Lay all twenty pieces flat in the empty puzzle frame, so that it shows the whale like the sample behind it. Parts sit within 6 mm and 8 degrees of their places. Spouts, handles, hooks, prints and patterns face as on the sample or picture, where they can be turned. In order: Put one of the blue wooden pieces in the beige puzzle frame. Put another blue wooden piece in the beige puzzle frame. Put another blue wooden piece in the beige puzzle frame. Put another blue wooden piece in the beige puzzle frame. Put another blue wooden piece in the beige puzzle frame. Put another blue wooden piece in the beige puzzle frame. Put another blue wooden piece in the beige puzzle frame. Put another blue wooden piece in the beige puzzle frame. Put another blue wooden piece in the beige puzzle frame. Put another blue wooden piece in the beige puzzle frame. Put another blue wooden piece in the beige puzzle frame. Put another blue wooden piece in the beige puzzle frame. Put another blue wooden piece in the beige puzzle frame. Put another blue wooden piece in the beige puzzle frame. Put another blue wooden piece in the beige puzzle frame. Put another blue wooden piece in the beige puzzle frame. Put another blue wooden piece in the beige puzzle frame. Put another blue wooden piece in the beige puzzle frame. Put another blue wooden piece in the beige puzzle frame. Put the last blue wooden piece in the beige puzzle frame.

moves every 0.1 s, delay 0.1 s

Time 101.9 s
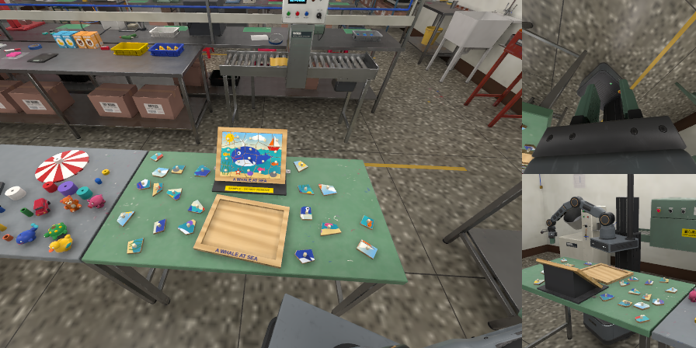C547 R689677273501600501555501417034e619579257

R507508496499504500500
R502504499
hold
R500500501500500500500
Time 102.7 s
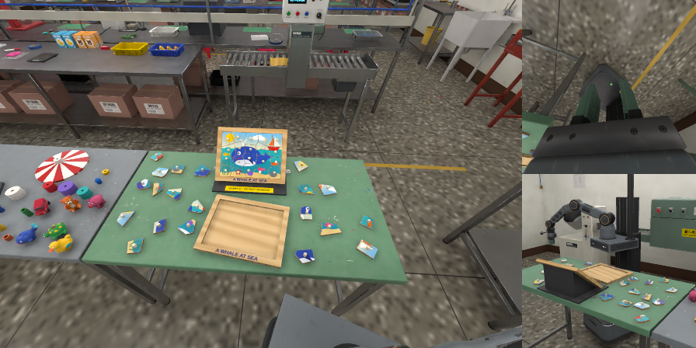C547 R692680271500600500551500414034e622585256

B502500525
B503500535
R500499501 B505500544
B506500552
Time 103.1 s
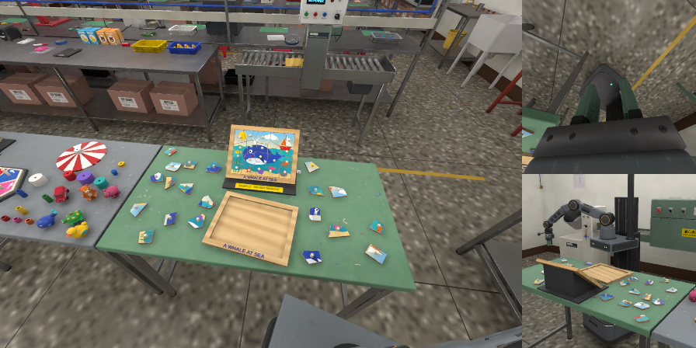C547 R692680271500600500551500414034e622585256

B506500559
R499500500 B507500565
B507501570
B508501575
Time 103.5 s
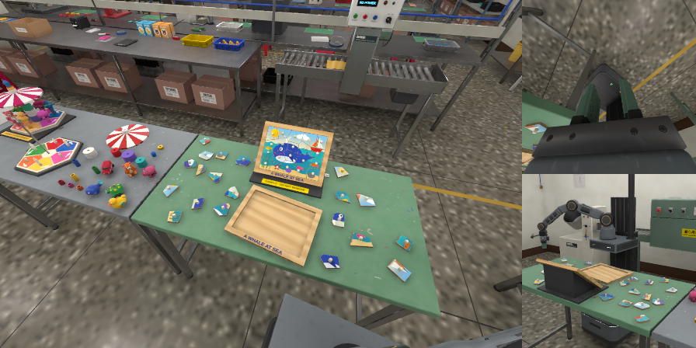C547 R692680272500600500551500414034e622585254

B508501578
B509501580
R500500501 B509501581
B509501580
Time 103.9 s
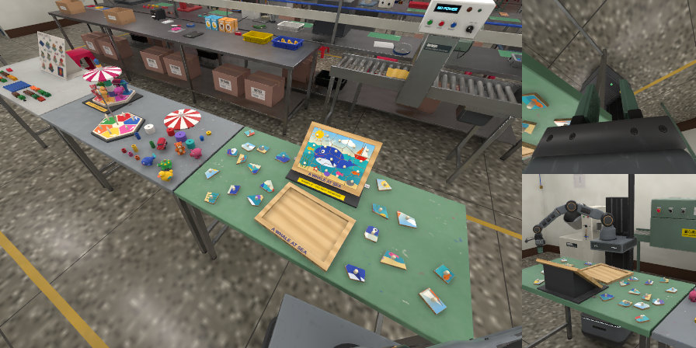C547 R692680272500600500551500414034e622585253

B508501578
B508501575
B507501570
B507501564
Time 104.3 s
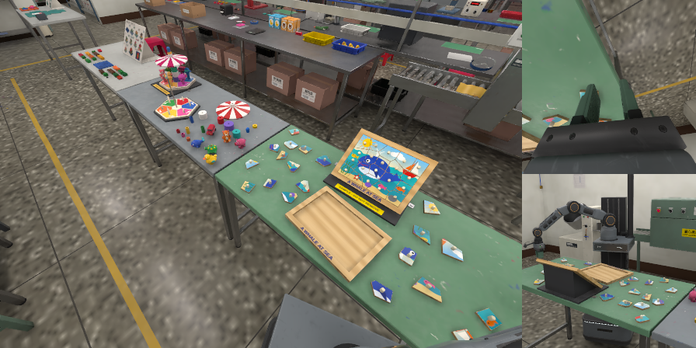C547 R692680272500600500551500414034e622585254

R500500499 B506501558
B505501550
R500500499 B504500542
B504500533
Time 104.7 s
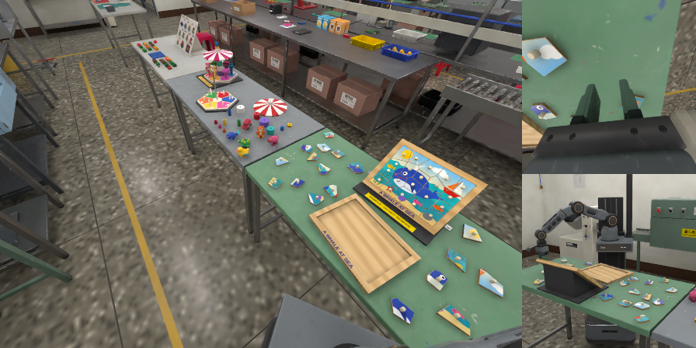C547 R692680272500600500551500414034e622585256

R500500499 B503500524
B502500514
R500499498 B502500505
B508500500
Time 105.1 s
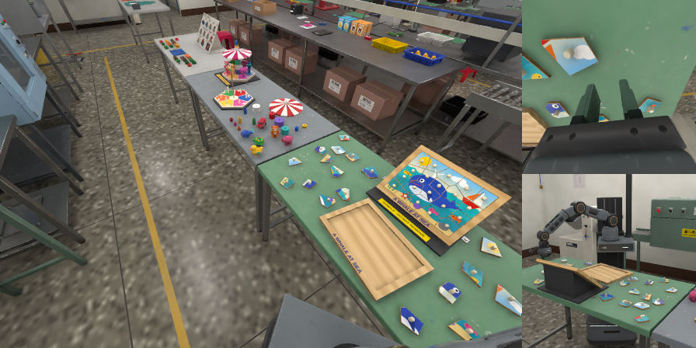C547 R692680271500600500551500414034e622585256

B520500499
R501501502 B533500499
B544500499
B553500499
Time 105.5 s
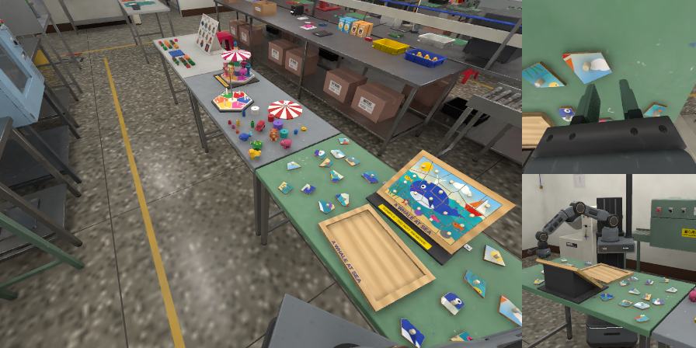C547 R692680271500600500551500414034e621585254

B559500499
B562500499
B563500500
B561500500
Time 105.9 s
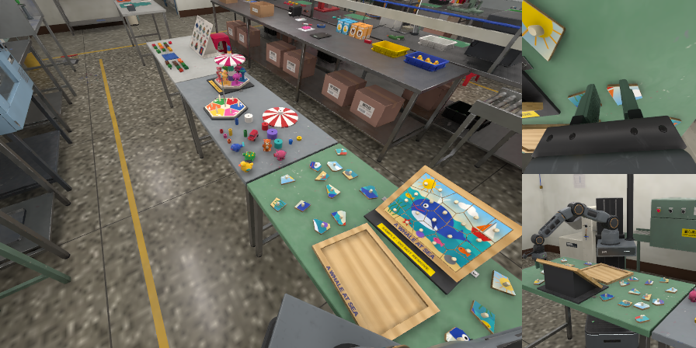C547 R692680271500600500551500414034e620585253

B556500500
B548500500
B538500500
B526500500
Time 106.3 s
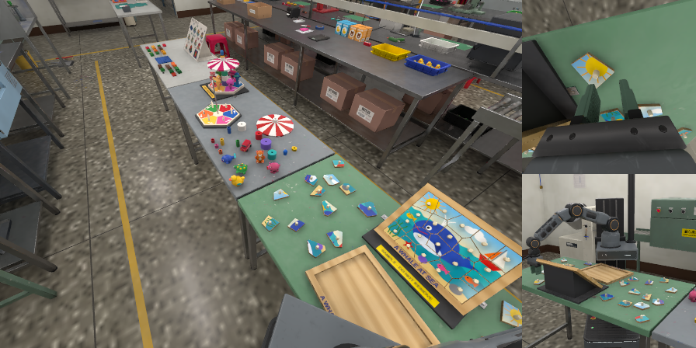C547 R692680271500600500551500414034e621585254

B513500500
hold
hold
hold
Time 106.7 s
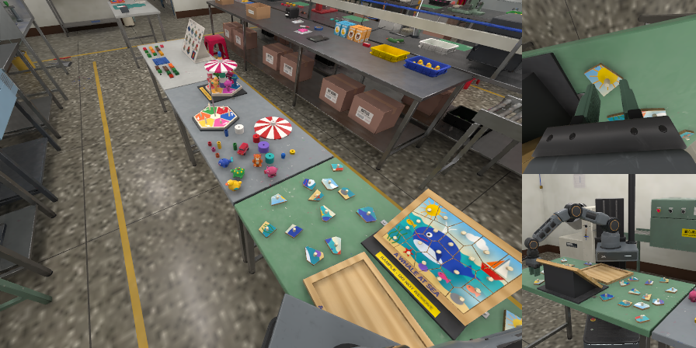C547 R692680271500600500551500414034e622585256

hold
R499506501 B500500500
R497512502
R497517503
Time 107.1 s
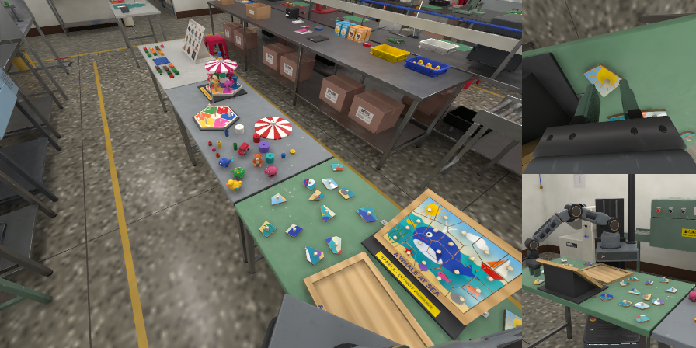C547 R692682271500600500551500414034e622586256

R497517503
R498516502
R499513501500500500486
R500509501
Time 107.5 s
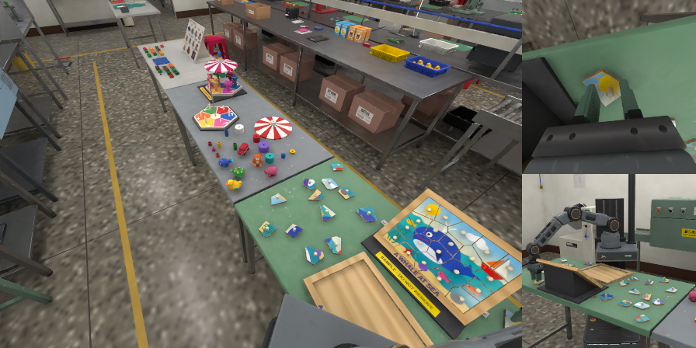C547 R691689272500600500551500414034e623589257

R500505500
hold
hold
R500500500500500500480
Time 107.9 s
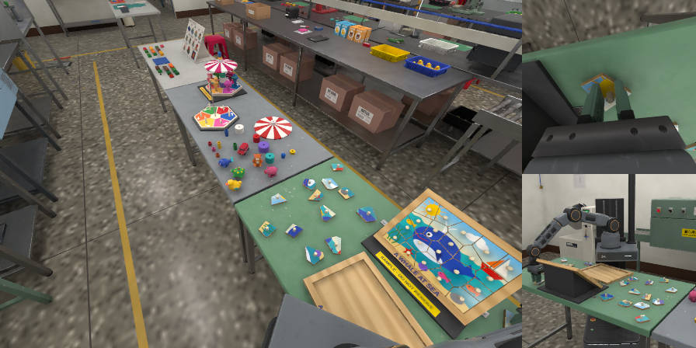C547 R691691272500600500551500414020e624591257

hold
hold
hold
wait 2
R500494500
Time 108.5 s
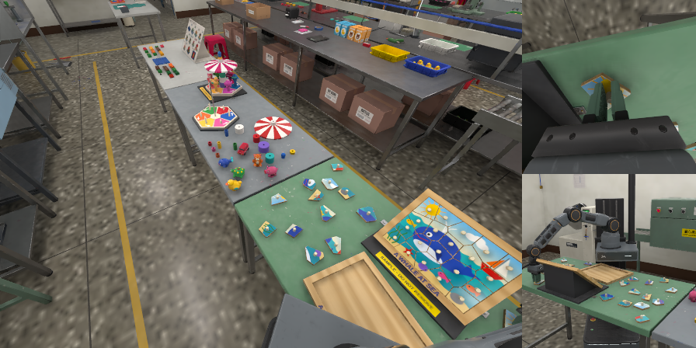C547 R691691272500600500551500414011e624591257

R500486500
R499478496500501500500
R497473491500502500500
R488468485500504501500
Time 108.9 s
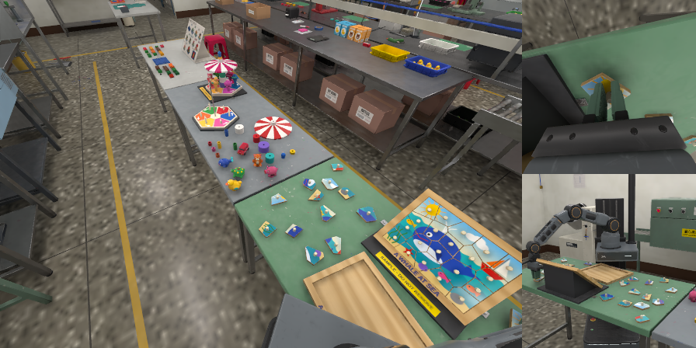C547 R691684271500600500550500414011e622587256

R477465481500505501500
R466467480500505500500
R459472482500505500500
R454478485500505501500
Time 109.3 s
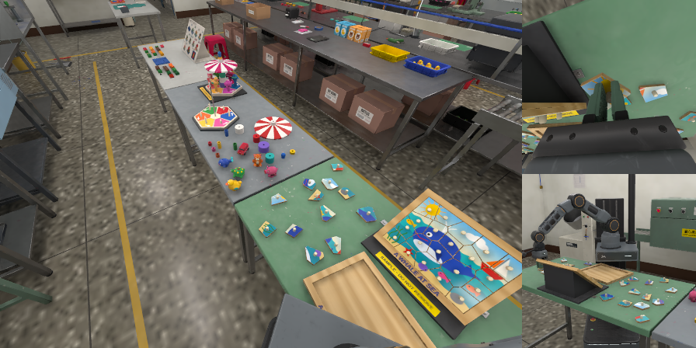C547 R680670264501600500544500410011e615571252

R450484488499504501500
R447490493499504501500
R445494499500505500500
R445498504500505500500
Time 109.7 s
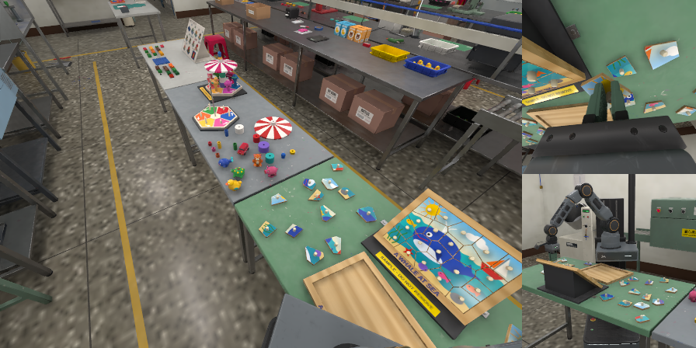C547 R658664259500600500538500408011e601555249

R446500508500505501500
R447500514500505501500
R448500518500505501500
R450500523500505501500
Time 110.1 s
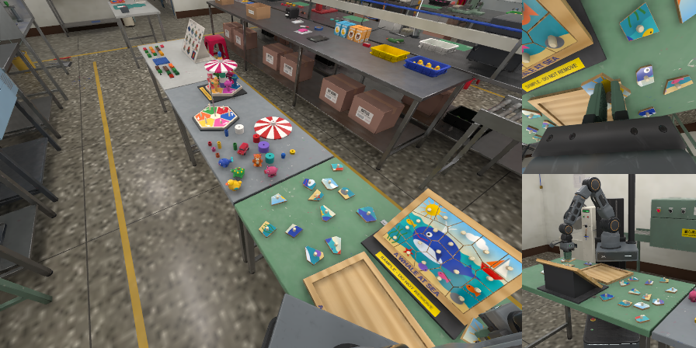C547 R634663264500600500531500405011e587546250

R453501527500505500500
R455501531500504500500
R457500534501504501500
R460501537501505501500
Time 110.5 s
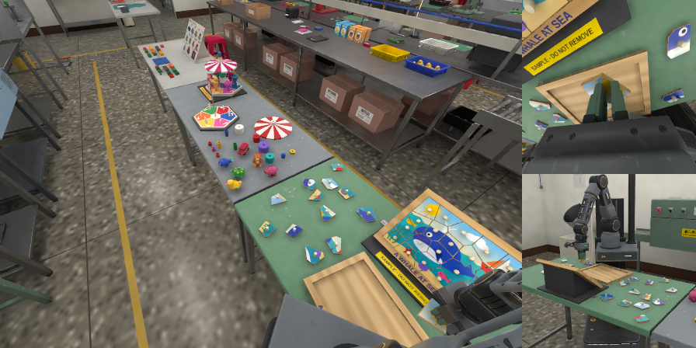C547 R614663276501600499524499403011e576541253

R463503540500505500500
R466508542500505500500
R468514543501505501500
R472521543501505501500
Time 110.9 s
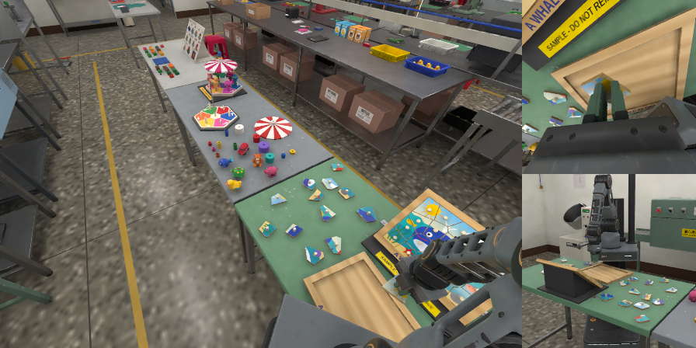C547 R598666292501600499516499401011e570541260

R476526540501504501500
R483528530501504500500
R490527519501505500500
R496520510
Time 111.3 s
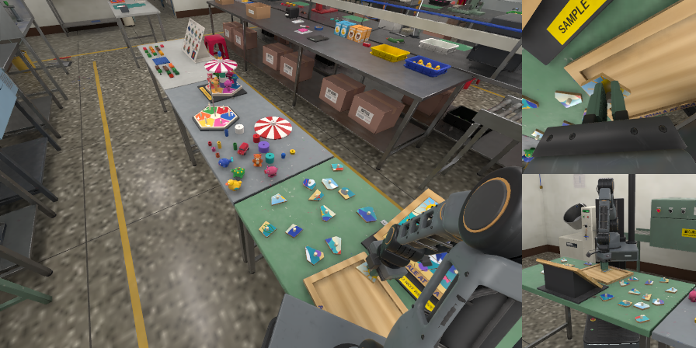C547 R589677307500600500510499400011e571548275

R499512504500502500500
R500506501
hold
hold
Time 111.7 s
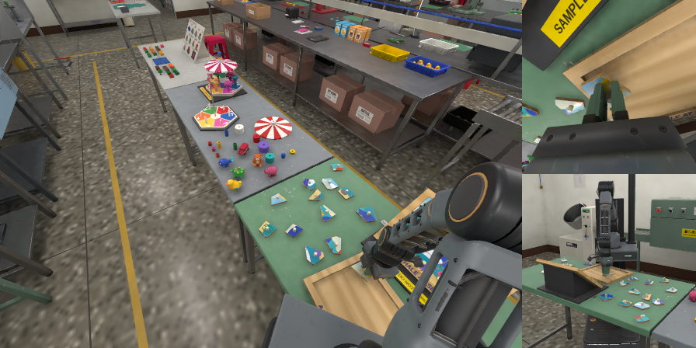C547 R588681308500600500507500400011e573552281

hold
R498505502500501500500
R497510504
R498510503
R499508501
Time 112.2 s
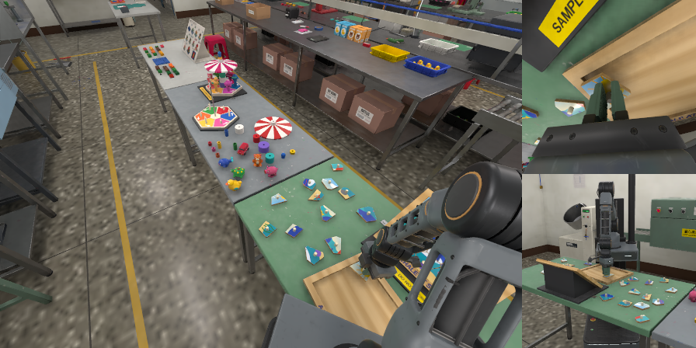C547 R588684309500600500506500400011e574554284

R499506500
R500506501
R501505502
R501505502
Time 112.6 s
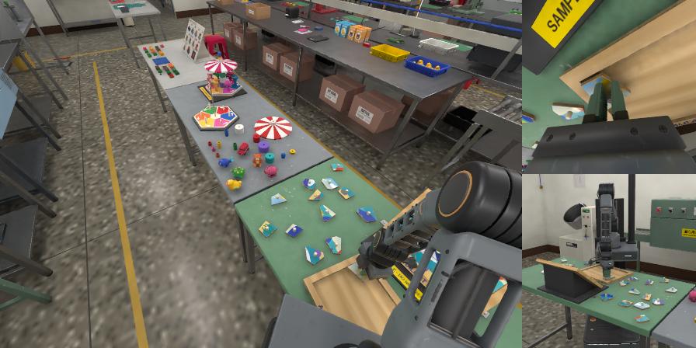C547 R587687310500600500506500400011e575556286

R501505502
R501504501
hold
hold
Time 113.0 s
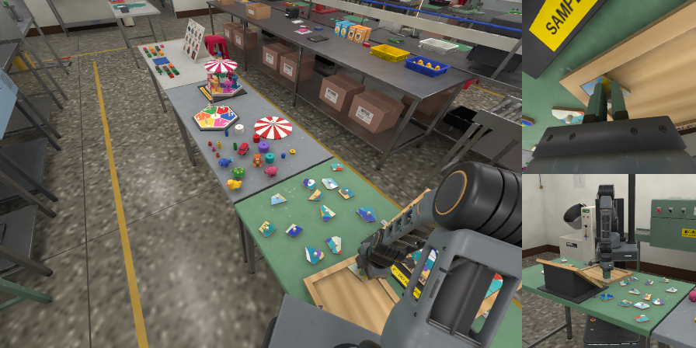C547 R588689310500600500506500400011e576558288

R500501501500500500511
hold
hold
hold
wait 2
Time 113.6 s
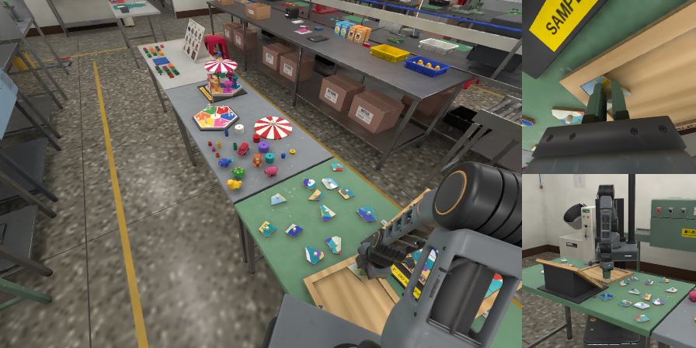C547 R588689311500600500506500400017e576558288

hold
hold
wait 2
R500493500
R500485500500500500512
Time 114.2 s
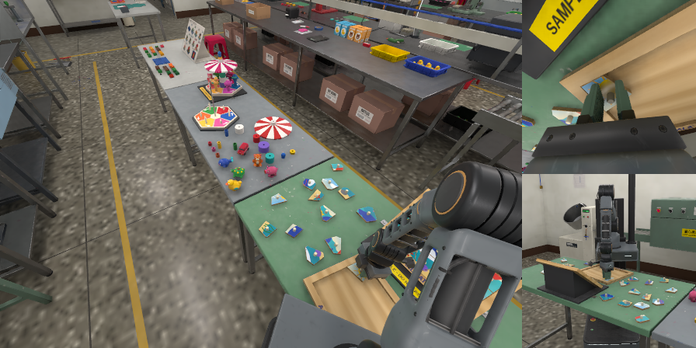C547 R588689310500600500506500400022e576558288

R496479503
R491476509500499500500
R482478520
R474482530500498500500
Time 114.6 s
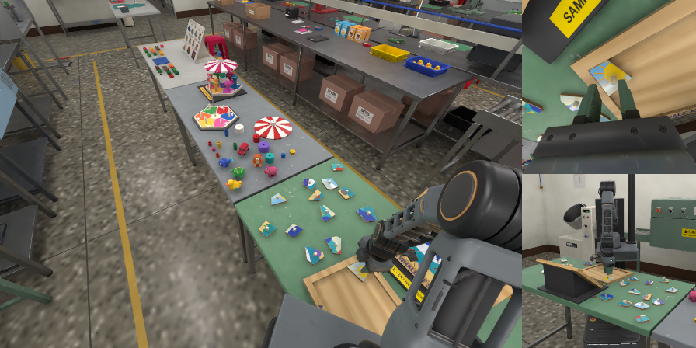C547 R585679313500600500507500400034e571552283

R469490537500498500500
R466496539500498500500
R465500540500498501500
R465500540500498501500
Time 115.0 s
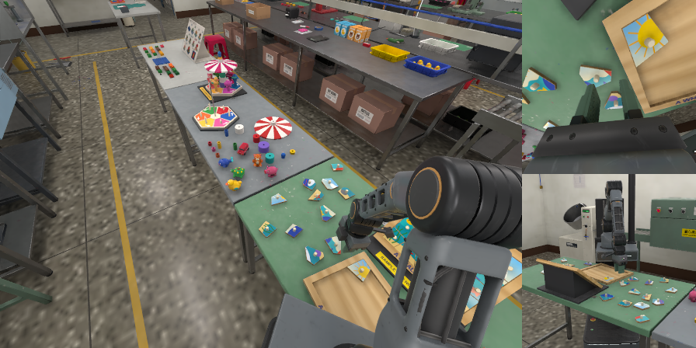C547 R569675331500600500510500400034e560553288

R465500540
R465501540501498500500
R465501540
R465500540500498501500
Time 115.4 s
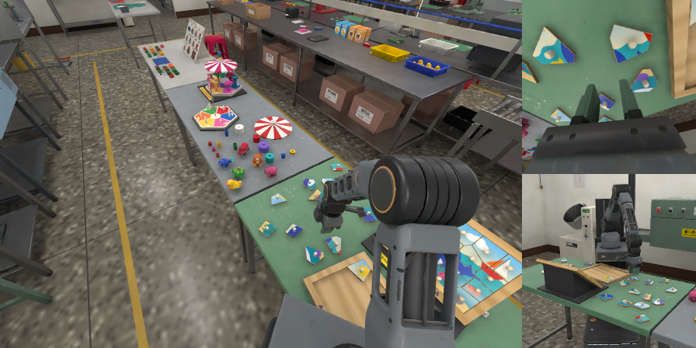C547 R556676347501600500512500401034e554558294

R465500540500498501500
R465500540501498500500
R465500539501498500500
R465500540
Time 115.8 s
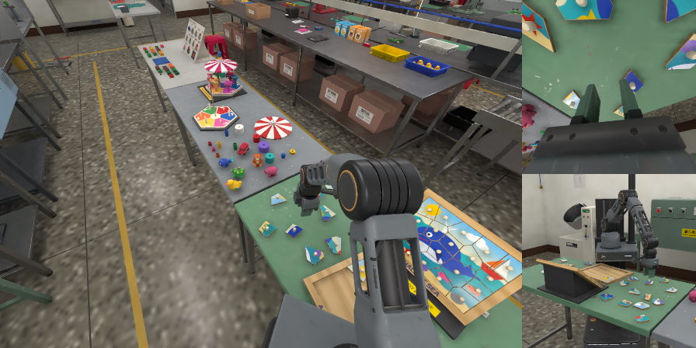C547 R540675364501600500515500401034e546566301

R465501540500498501500
R467503538
R472507532501498500500
R480510524501498500500
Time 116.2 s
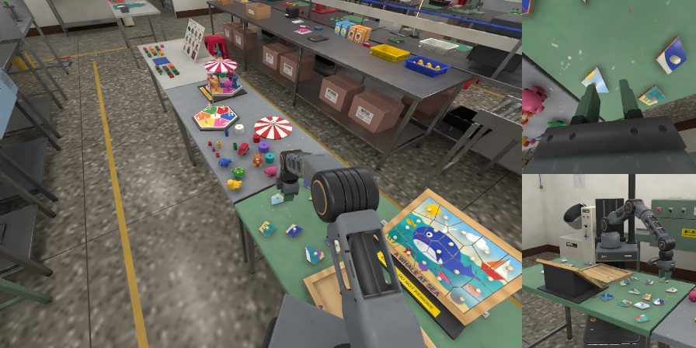C547 R526676381500600499517499402034e539580309

R488509514
R495508506
hold
hold
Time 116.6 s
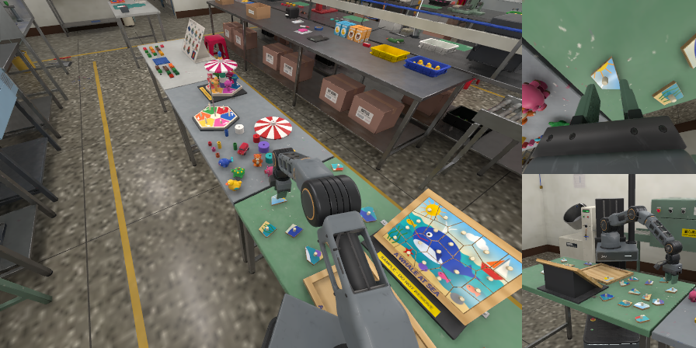C547 R521680386500600500519500402034e536590313

R500500500500499500500
hold
hold
R500506502
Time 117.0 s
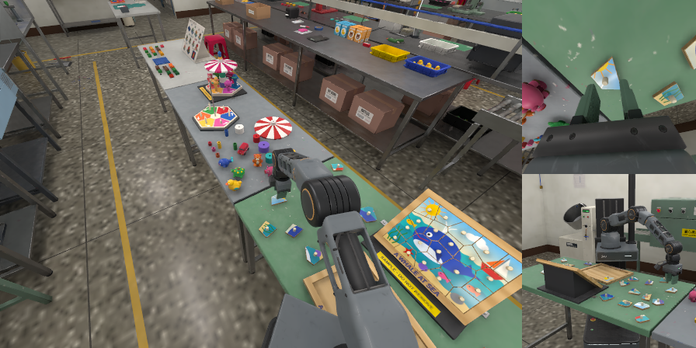C547 R521680386500600500520500402034e536590313

R500512504
R500516505
R500516505
R500515503
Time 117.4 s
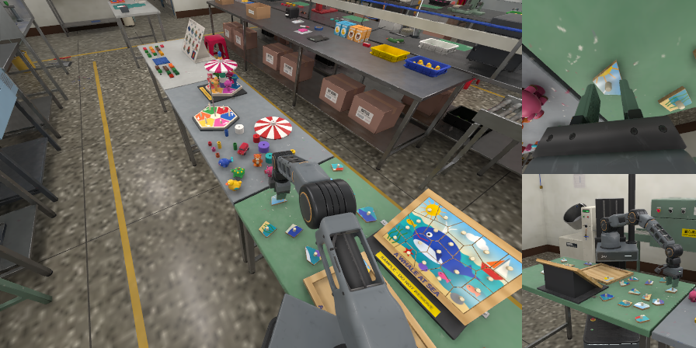C547 R521686388500600500520500402034e535595314

R500513501500500500486
R500508500
R500504500
R500502500
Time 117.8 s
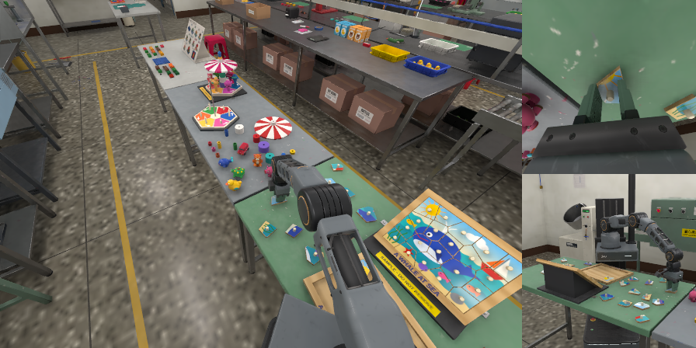C547 R521690388500600500520500402024e535600315

R500501500
hold
R500500500500500500480
hold
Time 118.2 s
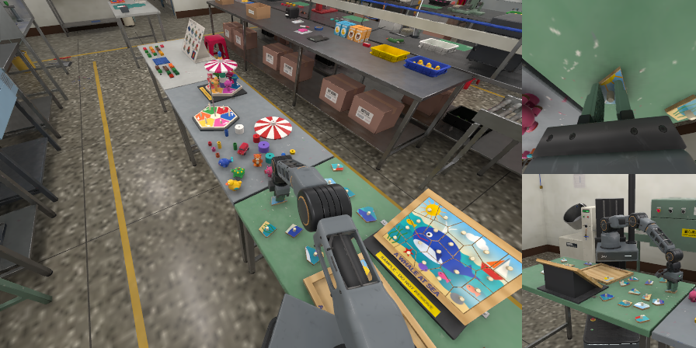C547 R521691388500600500520500402016e535600315

hold
hold
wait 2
R500493500
R501486499
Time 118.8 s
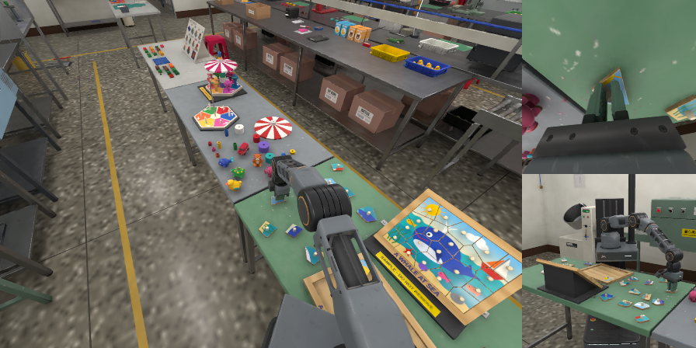C547 R521691388500600500520500402011e535600315

R503480497500496500500
R506477493500491500500
R513475484500487500500
R521476475500484500500
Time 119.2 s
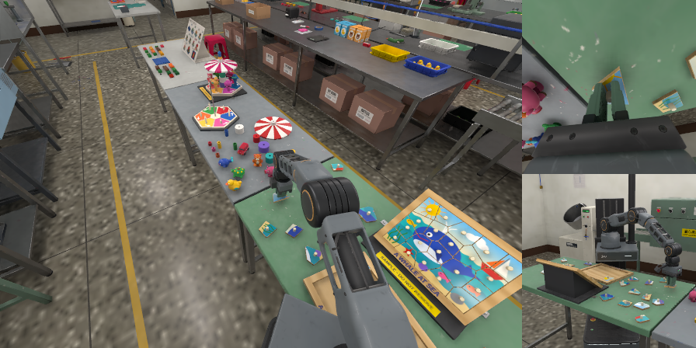C547 R523682386500600500529500404011e536592313

R527483468500482500500
R530492464499482500500
R531498462499482500500
R531499462500482500500
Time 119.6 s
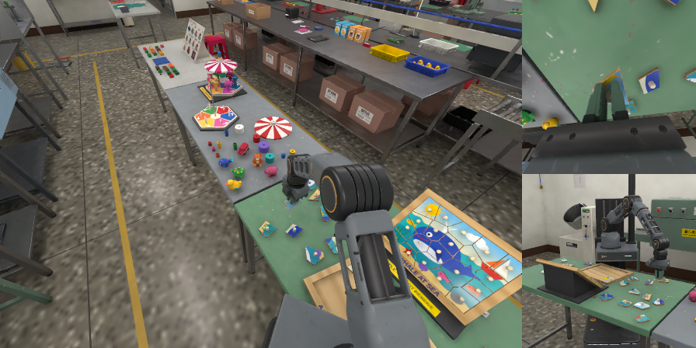C547 R534676372500600500553500415011e542574307

R531500462500482500500
R531500462499482500500
R531500462499482500500
R532500462500482500500
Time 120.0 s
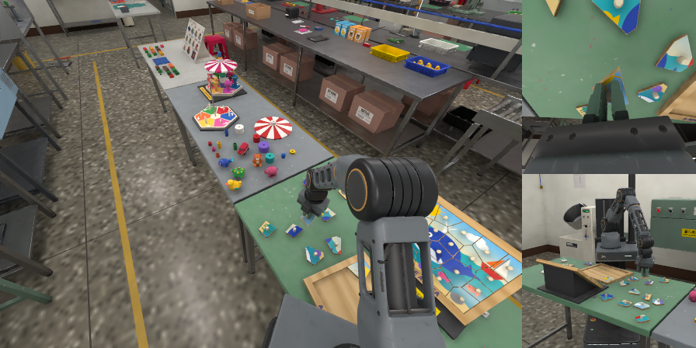C547 R548675355499600500574501433011e548563299

R531500462500482499500
R531501462499482499500
R531501463499482500500
R531500463500482500500
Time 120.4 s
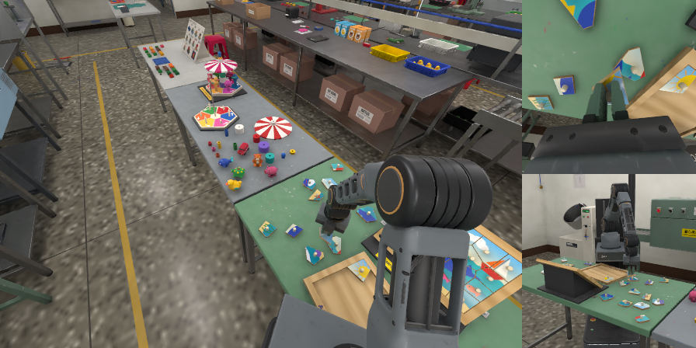C547 R562676339500600500589500455011e555556292

R531499462500482500500
R531500462500482499500
R531500463500482499500
R531501463499482500500
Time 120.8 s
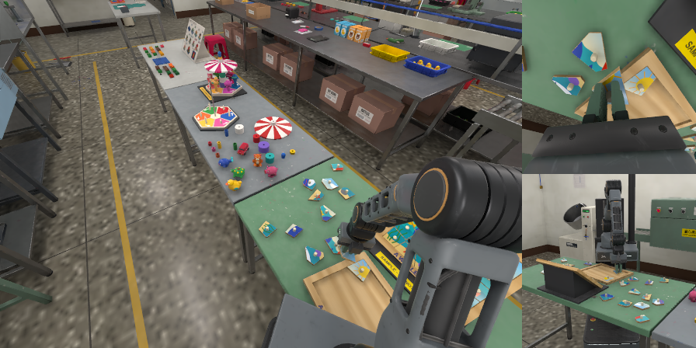C547 R575676322500600501598500481011e563551284

R531502463499482500500
R530505464500482499500
R525508470500482499500
R518511478499483500500
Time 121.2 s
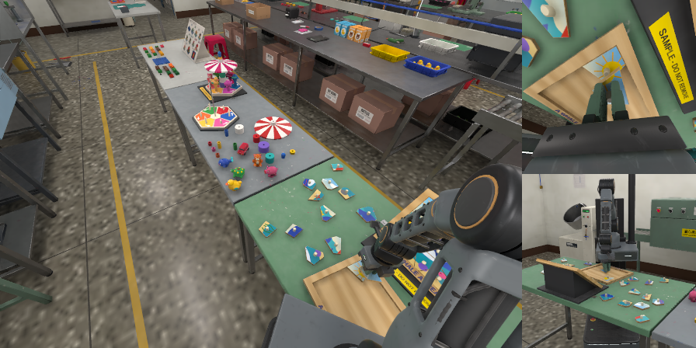C547 R588677306500600501600500508011e571549278

R511511488499486500500
R505509495500490500500
hold
R500501501500499499500
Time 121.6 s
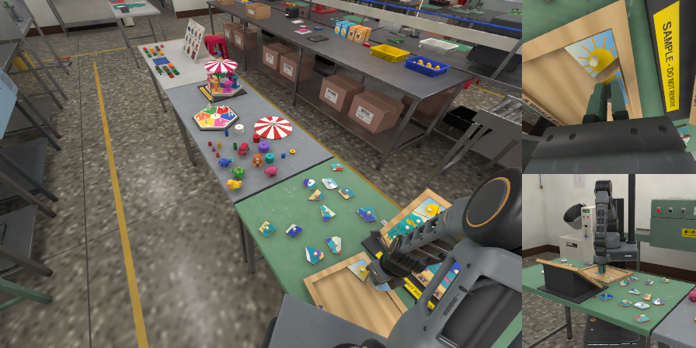C547 R592681301499600500596501526011e576551278

hold
R500500500500500500500
hold
hold
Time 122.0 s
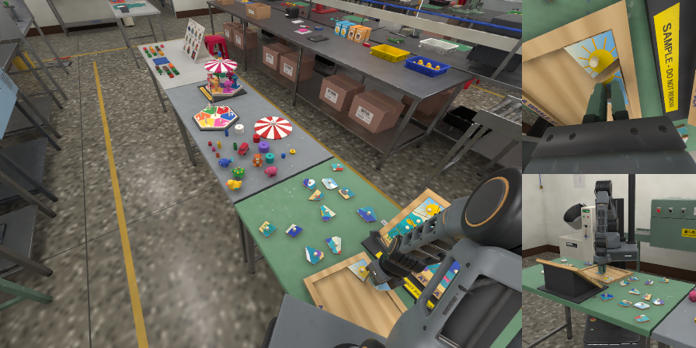C547 R592681302500600500596500527011e576551278

R500505500
R499511500
R499511500
R500508500
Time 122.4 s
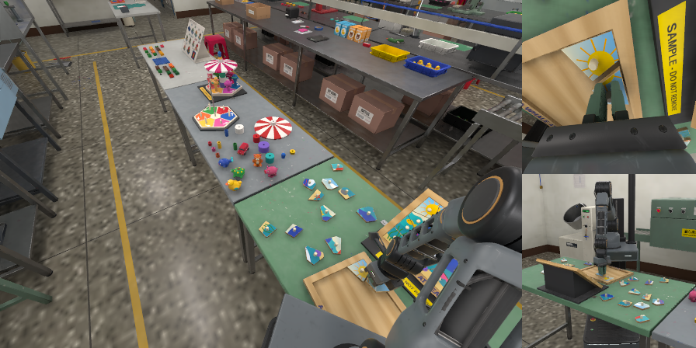C547 R592684301500600500596500527011e577553280

R500506500
R500505501
R501505502
R501505504
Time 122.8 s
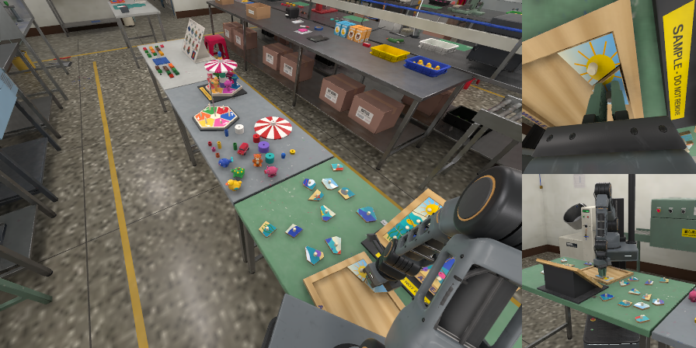C547 R592687302500600500596500527011e579555282

R501505504
R500504502
hold
hold
R501502501501500500511
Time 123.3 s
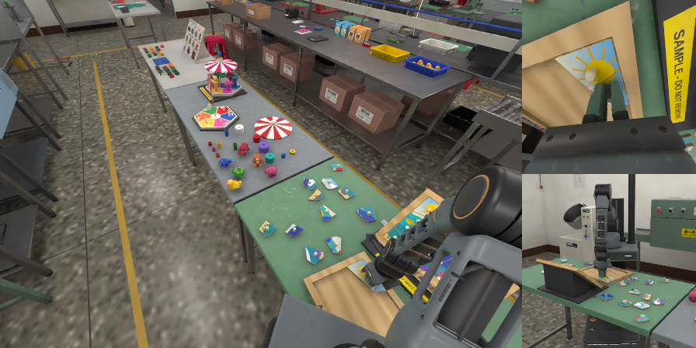C547 R592688303500600500596500527011e580557284

hold
hold
hold
hold
